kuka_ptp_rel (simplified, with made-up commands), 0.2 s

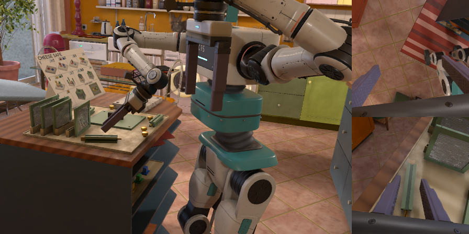R joints 94 23 -116 129 -140 96 128, 452 -123 932, 68 -19 -71, -27 -96 0, 41. L joints 149 77 -112 116 -62 116 -137, 310 370 1170, 0 0 -100, 0 -100 0, 128. Torso joints 394. Base. Camera 618 1008 1356, -34 -88 -32, -94 34 5

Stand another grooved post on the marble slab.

R: PTP_REL {A1 0.08, A2 -0.38, A3 -1.18, A4 -0.55, A5 -0.47, A6 -0.87, A7 0.64}
